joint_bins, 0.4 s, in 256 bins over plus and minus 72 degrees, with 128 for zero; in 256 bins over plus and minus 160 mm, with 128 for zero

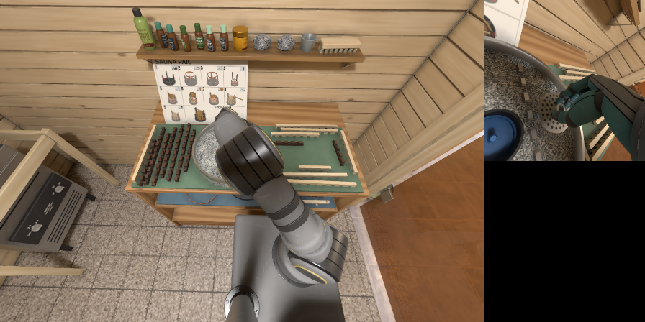R joints -63 38 -39 101 -20 44 98, 490 145 111, 0 0 -100, 62 -79 0, 10, tips 13 28 104, 20 51 105, 5 51 105. Torso joints 522. Base. Head 2 58. Camera 8 162 719, 53 2 -85, 3 -100 0

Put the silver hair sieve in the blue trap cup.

126 141 133 115 132 133 134 0 128 128 128 128 128 128 128 128 128 128 128 128 128 128 128
